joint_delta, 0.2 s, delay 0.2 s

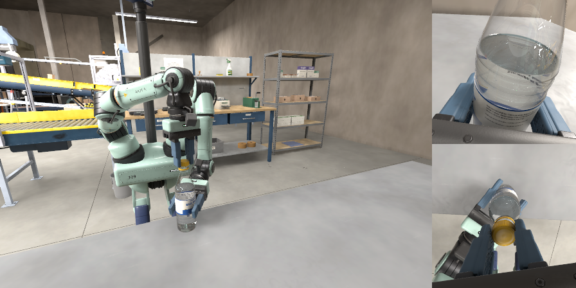R joints -8 63 65 49 -71 103 -146, 483 42 1022, 0 0 -100, 24 -97 0, 30. L joints -15 49 -20 118 144 66 1, 500 28 872, 78 -58 -24, -59 -80 0, 63. Torso joints 323. Camera 1049 -81 1228, -90 36 -26, 37 93 -1

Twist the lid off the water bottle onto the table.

R497499499493500504488470 L500502501499501501500495
